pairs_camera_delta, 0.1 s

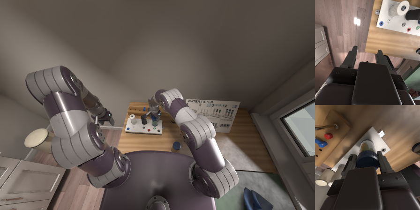R -23 110 916, 0 59 81, 80 48 -36, 58. L -331 120 733, -1 58 81, 100 6 -4, 60. Base. Camera 945, 0 -59 -81

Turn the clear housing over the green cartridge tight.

R: position x=+0 y=+1 z=+1 rotation rx=+0.4 ry=+12.3 rz=+17.6 grip=-10 | L: position x=+0 y=+0 z=+0 | base forward=+0 left=+0 turn_left=+0.0
